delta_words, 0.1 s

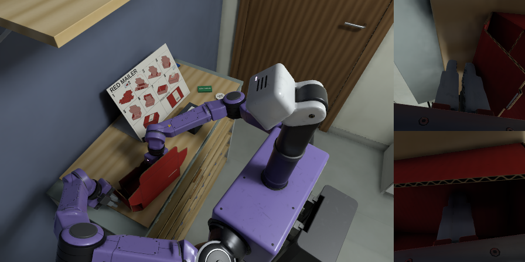R -152 1039 619, -4 97 -25, 65 22 73, 0. L -293 991 461, 38 92 12, 62 -35 70, 10. Base. Camera 1927, 2 77 64, 100 -2 0

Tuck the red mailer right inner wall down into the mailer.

R right 2 down 13 away 1 tipright 1 L right 8 up 6 away 12 tipaway 4 tipright 3 open 12 B500500500
